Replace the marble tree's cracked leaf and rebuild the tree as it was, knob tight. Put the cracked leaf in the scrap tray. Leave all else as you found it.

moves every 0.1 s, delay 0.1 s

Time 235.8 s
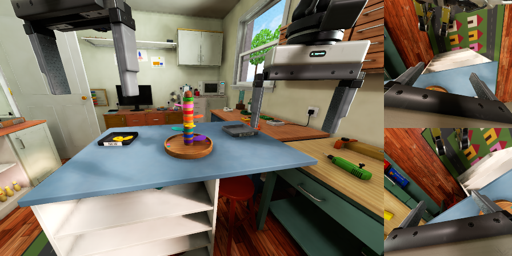C519 R544518305500600500403500524110e581477245 L464502295500600500403500524110e408478263 E514519

hold
R500498500 L500498500
R500493500e500493500 L500493500e500493500
R500486500e500485500 L500486500e500485500
R500480500e500480500 L500481500e500480500
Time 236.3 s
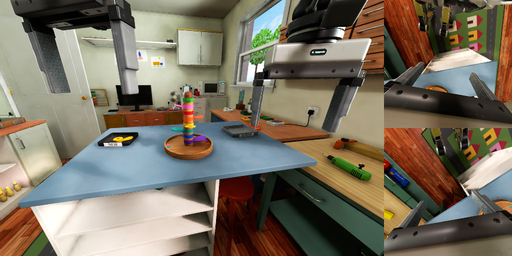C519 R543517305500600500403500524110e581478245 L464501295500600500403500524110e408478263 E514519

R500476500e499479500 L500476500e501478500
R500474500e499479500 L500474500e502478500
R500477500e500479500 L500477500e501479500
R500480500e500479500 L500480500e500479500
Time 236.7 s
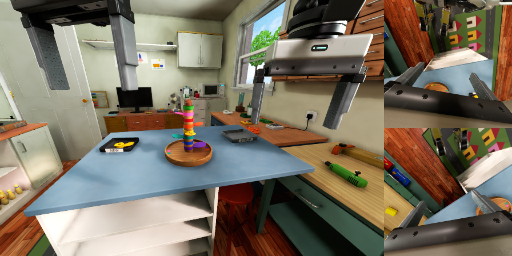C519 R544516305500600500403500524110e581478245 L464500295500600500403500524110e408478263 E514519

R500480500e500479500 L500479500e500479500
R500479500e500479500 L500479500e500479500
R500479500e500479500 L500480500e500479500
R500480500e500479500 L500480500e500479500
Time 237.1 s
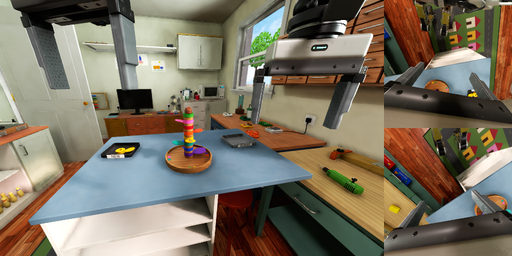C519 R544516305500600500403500524110e580478245 L464500295500600500403500524110e408478263 E514519

R500480500e500480500 L500479500e500480500
R500481500e501480500 L500481500e500480500
R500481500e501480500 L500481500e499480500
R500483500e501480500 L500483500e498480500
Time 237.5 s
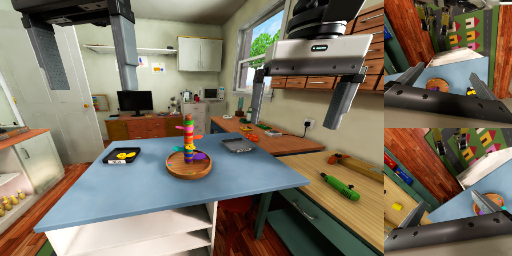C519 R543516305500600500403500524110e581477245 L464500295500600500403500524110e408477263 E514519

R500488500e502482500 L500488500e497483501
R500494500 L500494500
hold
R500500500
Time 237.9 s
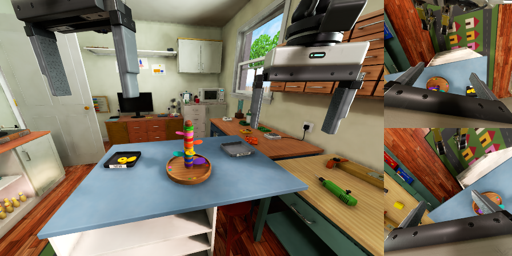C519 R544518305500600500403500524110e581477245 L464502295500600500403500524110e407478263 E514519

hold
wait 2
L500500500 B504500495
B512500484
B521499471
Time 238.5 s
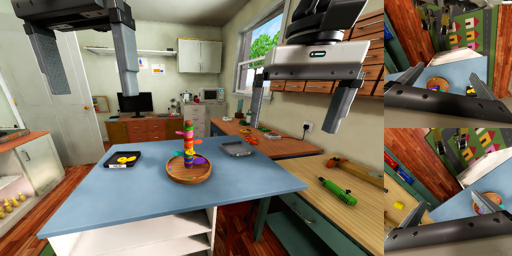C519 R543518305500600500403500524110e581477245 L464502295500600501403500524110e408478263 E514519

R502501502 B530499460
B538498450
L501500501 B544498440
B549497433
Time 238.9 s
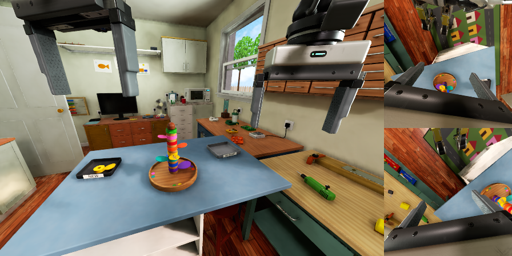C519 R544518305500600500403500524110e583477245 L464502295500600501403500524110e410478268 E514519

L502500501 B553497428
R501500500 B555496425
B556496423
B556496424
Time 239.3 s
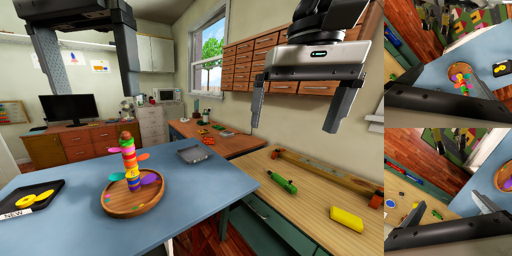C519 R544518305500600500403500524110e582477245 L465502296500600500403500524110e408477263 E514519

B554496427
B550496432
B545497438
B539498447
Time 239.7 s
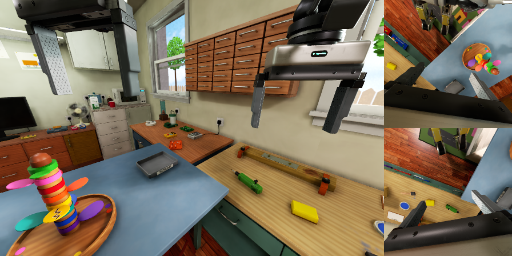C519 R544518305500600500403500524110e581477244 L465502296500600500403500524110e408477263 E514519

B531499457
B523500468
R499499499 L499499498 B514500480
B506500493
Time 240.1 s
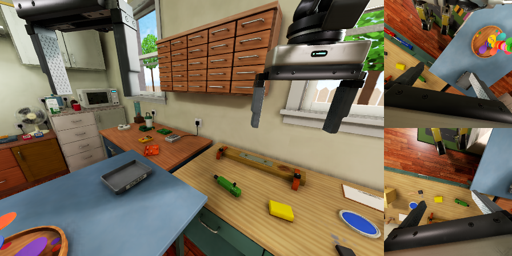C519 R544518305500600500403500524110e581477244 L465502296500600500403500524110e408477263 E514519

L498500498 B501500504
B499500514
R499500500 B500500524
B500500534
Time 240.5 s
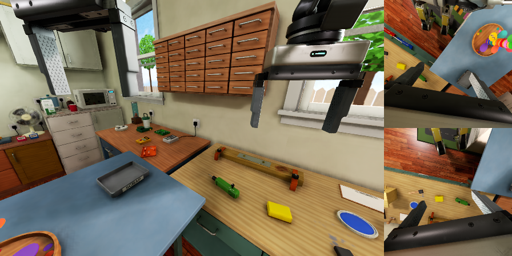C519 R544518305500600500403500524110e581477245 L464502295500600500403500524110e407478263 E514519

R499500501 B500500542
B500500550
R499500500 B501500558
L499500500 B501500565
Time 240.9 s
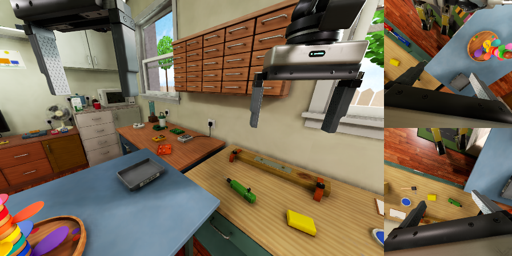C519 R543518305500600500403500524110e581477245 L464502295500600500403500524110e407478263 E514519

B500500570
B500500575
B500500578
B500500580
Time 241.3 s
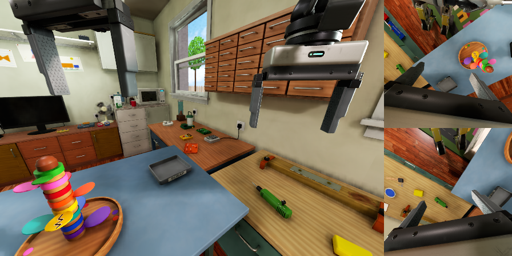C519 R543518305500600500403500524110e581477245 L464502295500600500403500524110e407478263 E514519

B500500580
B500500580
B500500578
B500500575
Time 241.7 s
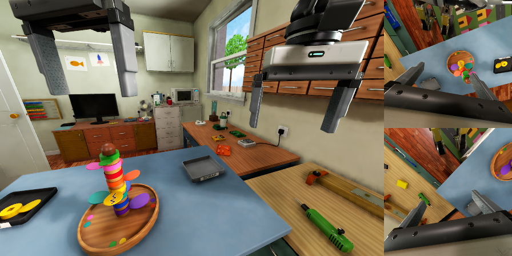C519 R543518305500600500403500524110e581477245 L464502295500600500403500524110e407478263 E514519

B500500571
B500500566
B500500560
B500500552
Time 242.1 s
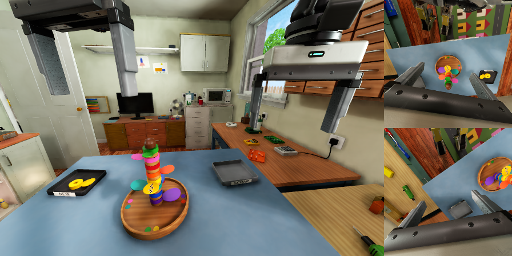C519 R543518305500600500403500524110e581477245 L464502295500600500403500524110e407478263 E514519

B500500544
B500500535
L501500500 B500500526
B500500516
